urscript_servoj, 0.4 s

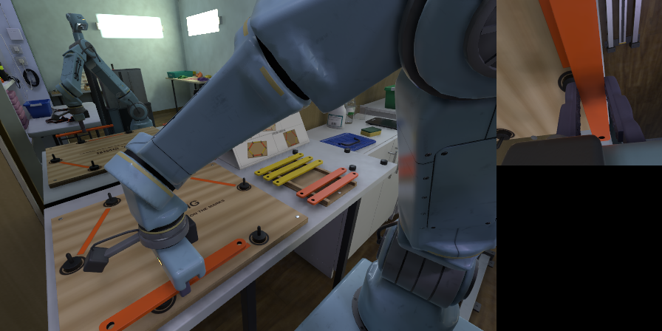R joints -99 26 -60 116 11 64 97, 309 335 72, -1 0 -100, -100 -1 1, 24. Torso joints 412. Base. Camera 25 400 399, 70 -56 -44, -63 -77 -3
servoj([-1.7257, 0.4604, -1.0390, 2.0167, 0.2003, 1.1108, 1.6873])
rq_move(168)
set_torso([0.412])
set_base([0.000, 0.000, 0.0000])

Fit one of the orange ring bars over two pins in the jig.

servoj([-1.6606, 0.3966, -1.0630, 2.1074, 0.1889, 1.0391, 1.6107])
rq_move(253)
set_base([0.000, 0.000, -0.0001])
